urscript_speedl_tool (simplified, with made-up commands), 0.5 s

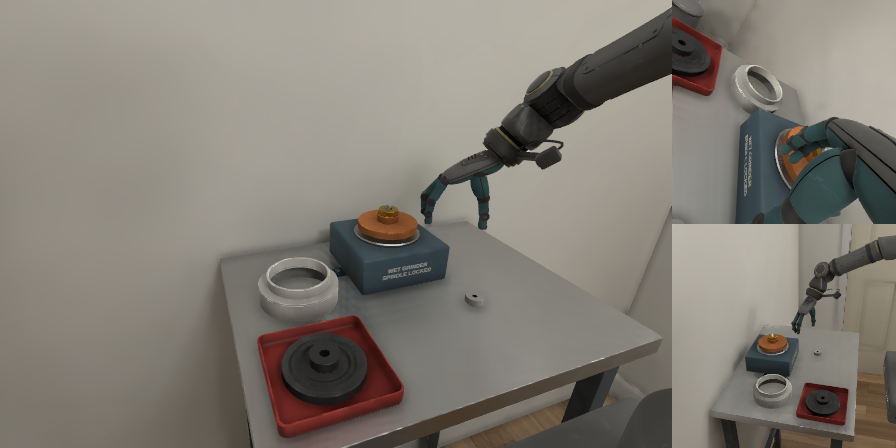R 195 236 554, 0 100 0, -96 0 28, 70, tips 12 -2 105, 18 80 105, 4 81 105. Base. Camera 374, 1 41 91, 100 -2 0

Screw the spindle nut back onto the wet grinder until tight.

speedl(in_tool([0.031, -0.060, 0.124, -0.01, 0.00, -0.03]), a=5)
rq_move(33)
set_thumb([0.000, 0.000, 0.000])
set_index([0.000, 0.000, 0.000])
set_middle([0.000, 0.000, 0.000])
set_base([0.000, 0.000, 0.000])
